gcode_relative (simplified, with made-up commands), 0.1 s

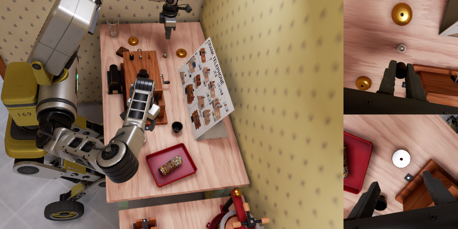R 337 -121 881, 0 1 -100, -78 62 1, 75. L 500 352 883, 1 1 -100, -7 -100 -1, 16. Base. Camera 260 -723 1844, 17 54 -83, 98 -15 10

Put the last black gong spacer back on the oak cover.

T2 G91 G1 X-14.4 Y-17.4 Z7.4 A0.0 B-0.1 C1.3 S0.3
